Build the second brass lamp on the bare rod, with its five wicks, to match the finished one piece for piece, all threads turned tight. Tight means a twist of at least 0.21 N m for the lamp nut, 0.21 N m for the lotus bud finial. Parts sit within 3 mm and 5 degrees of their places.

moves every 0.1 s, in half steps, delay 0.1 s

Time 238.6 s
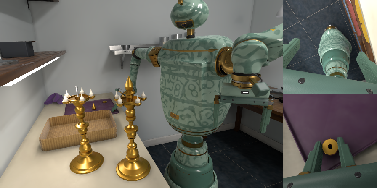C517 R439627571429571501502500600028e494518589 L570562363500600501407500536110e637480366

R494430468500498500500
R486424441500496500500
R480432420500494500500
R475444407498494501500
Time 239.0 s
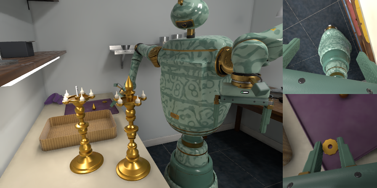C517 R436611560430571500500500600028e499510590 L570562363500600500407500536110e637480366

R475456400499492503500
R476462398501492502500
R476466398500492500500
R475468396500492500500
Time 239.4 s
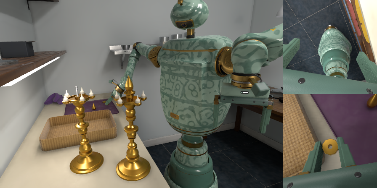C517 R432603542430571497495499600028e492512587 L570562363500600500407500536110e637480366

R475466396498492501500
R476462398498490501500
R479458399500488500500
R481452400501488502500
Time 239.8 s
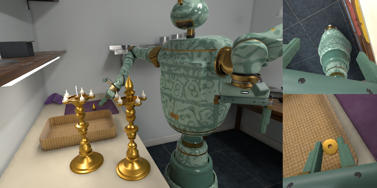C517 R427596520430571492489500599028e482520582 L570562363500600500407500536110e637480366

R482448402499488503500
R482442406498486501500
R484438408500484500500
R486434411500484500500
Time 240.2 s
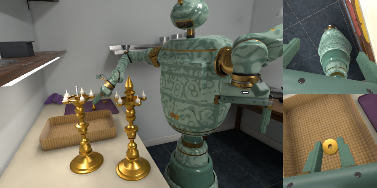C517 R422583497431571484477500597028e473527575 L570562363500600500407500536110e637480366

R487430415498484501500
R490426416498482501500e457506450
R494424417501482502500e455502442
R498426415501482502500e454498436
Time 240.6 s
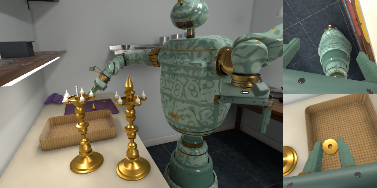C517 R420569481434571477467500594028e463529564 L570562363500600500407500536110e637480366

R502428414498482501500
R505430411498482501500
R509434411498484501500
R515438409500486500500
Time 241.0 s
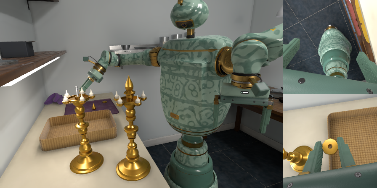C517 R421554462437571468455500589028e454528549 L570562363500600500407500536110e637480366

R518438407500486500500
R522442406500486500500
R527446406498488501500
R531450407498488501500
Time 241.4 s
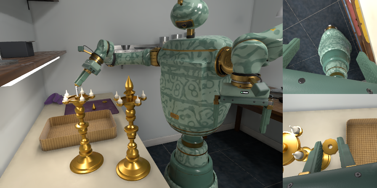C517 R425541439441571462445500584028e448523529 L570562363500600500407500536110e636480366

R532454404498488501500
R533460406498488501500
R528480423499490503500
R520500445
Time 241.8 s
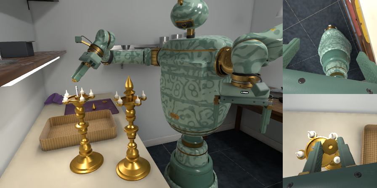C517 R431533422444571457439500579028e448518511 L570562363500600500407500536110e636480366

R509506473498496501500
R503502492
hold
hold
